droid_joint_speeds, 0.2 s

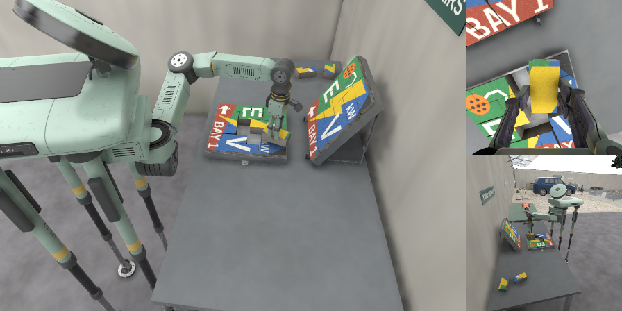R joints -78 110 80 105 68 94 6, 658 171 112, 0 0 -100, -59 -81 0, 51. Torso joints 570. Base. Camera 387 -690 858, 8 70 -71, 99 -13 -2

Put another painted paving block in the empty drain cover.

[-0.16, 0.03, 0.15, -0.30, 0.00, -0.03, -0.56, 0.64, 0.000, 0.000, 0.000, 0.00]
